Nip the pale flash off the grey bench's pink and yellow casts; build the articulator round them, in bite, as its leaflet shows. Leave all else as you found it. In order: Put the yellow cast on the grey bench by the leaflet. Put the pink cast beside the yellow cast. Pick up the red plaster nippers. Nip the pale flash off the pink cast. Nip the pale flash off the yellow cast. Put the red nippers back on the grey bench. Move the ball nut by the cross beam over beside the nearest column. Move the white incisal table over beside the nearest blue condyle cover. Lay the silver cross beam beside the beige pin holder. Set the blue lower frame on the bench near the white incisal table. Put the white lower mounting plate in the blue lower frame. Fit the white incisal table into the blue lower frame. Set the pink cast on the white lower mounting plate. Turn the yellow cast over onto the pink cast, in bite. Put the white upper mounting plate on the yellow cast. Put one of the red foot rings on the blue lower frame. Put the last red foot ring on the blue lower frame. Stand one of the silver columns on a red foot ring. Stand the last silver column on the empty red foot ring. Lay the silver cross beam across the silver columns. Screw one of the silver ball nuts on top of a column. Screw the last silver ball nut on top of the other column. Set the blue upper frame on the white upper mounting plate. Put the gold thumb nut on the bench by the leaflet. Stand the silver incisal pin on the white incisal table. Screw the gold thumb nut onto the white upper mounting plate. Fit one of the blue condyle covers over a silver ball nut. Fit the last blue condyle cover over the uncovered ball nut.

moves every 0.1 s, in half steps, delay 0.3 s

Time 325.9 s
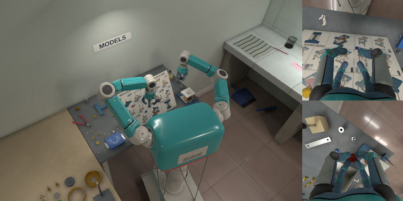C550 R570835590500600501536501407017t500485623i515500623m500516623r485500623e634803560 L510823515501600500493500400038t500526623i526500623m500474623r474500623e445757482

R533494447i491503496m499491496r509503496e556462485
R558490431i491503496m499491496r509503496e578464474 L500496496
R576494423500502500500i491503496m499491496r509503496e589480466 L507494499
R575496424i491503496m499491496r509503496e585484460 L507496504
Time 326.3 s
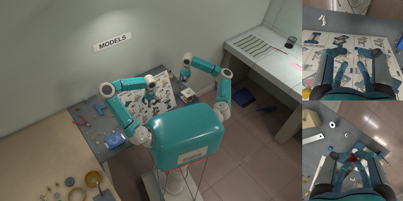C550 R575834583500600501538501407017t500485623i515500623m500515623r485500623e641799558 L509823514501600500494500400038t500526623i526500623m500474623r474500623e445757481

R568504428i491503496m499491496r509503496 L502500501500502500500
R559504436i491503496m499491496r509503496 L501498498
R547506446i491503496m499491496r509503496
R533512461i491503496m499491496r509503496
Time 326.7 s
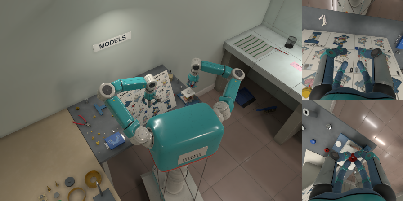C550 R590834567500600501537501407017t500485623i515500623m500515623r485500623e659793552 L510823515501600500494500400038t500526623i526500623m500474623r474500623e445757482

R522514476i491503496m499491496r509503496 L500498500
R511510488i491503496m499491496r509503496
R506506494i491503496m499491496r509503496
Ri491503496m499491496r509503496
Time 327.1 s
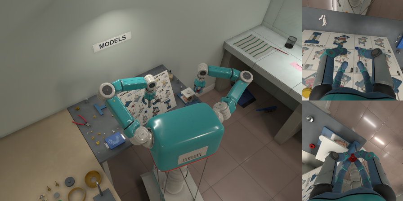C550 R600837557500600501537501407017t500485623i515500623m500515623r485500623e670791544 L510823515501600500493500400038t500526623i526500623m500474623r474500623e445758482

R500500500i491503496m499491496r509503496
Ri491503496m499491496r509503496
Ri491503496m499491496r509503496
Ri491503496m499491496r509503496
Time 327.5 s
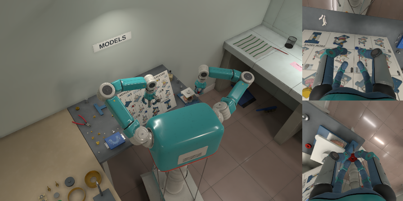C550 R601838556500600500537501407017t500485623i516500623m500515623r485500623e672792542 L510823515501600500493500400038t500526623i526500623m500474623r474500623e445758482

Ri491503496m499491495r509503496
Ri491503496m499491495r509503496
Ri491503496m499491496r509503496
R502498496i491503496m499491496r509503496
